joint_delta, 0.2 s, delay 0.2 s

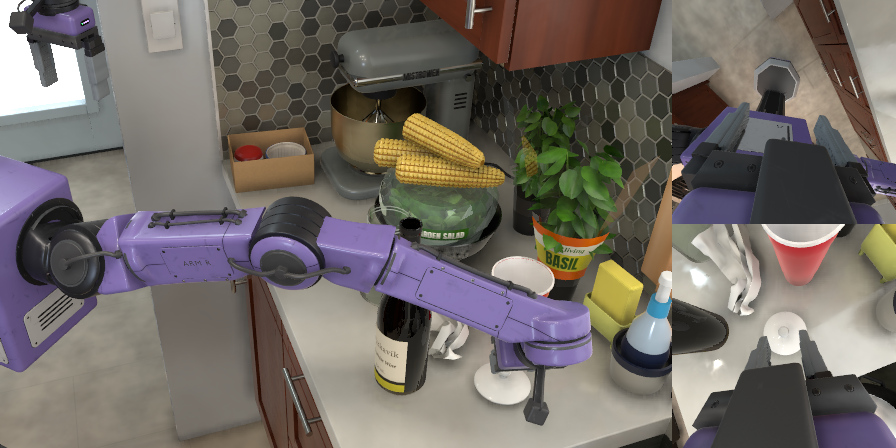R joints 153 66 -56 41 58 -99 -83, 311 -778 79, 49 28 -83, 50 -86 1, 42. L joints 142 12 94 89 96 129 -141, 290 -41 375, 0 0 -100, 0 -100 0, 94. Torso joints 756. Camera -513 -897 903, 72 36 -59, 45 -90 0

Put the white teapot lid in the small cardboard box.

R450501555536476568463500 L500500500500500500501500
